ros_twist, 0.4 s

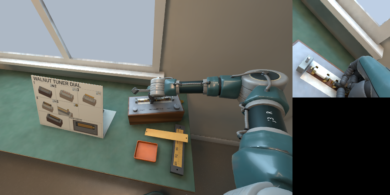R 574 -170 912, 0 0 -100, 98 -18 0, 0, tips 18 36 106, 19 56 107, 6 43 73, -10 40 66, -21 39 59. Base. Camera 131 -24 1435, 66 -17 -73, -26 -97 0

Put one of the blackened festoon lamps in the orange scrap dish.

twist: {linear: {x: -0.025, y: 0.006, z: 0.036}, angular: {x: 0.00, y: 0.00, z: 0.00}}
gripper: {position: 0.000}
thumb: {thumb_x: 0.001, thumb_y: 0.022, thumb_z: -0.012}
index: {index_x: 0.004, index_y: -0.025, index_z: -0.014}
middle: {middle_x: 0.000, middle_y: 0.000, middle_z: -0.009}
ring: {ring_x: 0.000, ring_y: 0.000, ring_z: -0.009}
little: {little_x: 0.002, little_y: 0.001, little_z: -0.007}
cmd_vel: {linear: {x: 0.000, y: 0.000}, angular: {z: 0.000}}
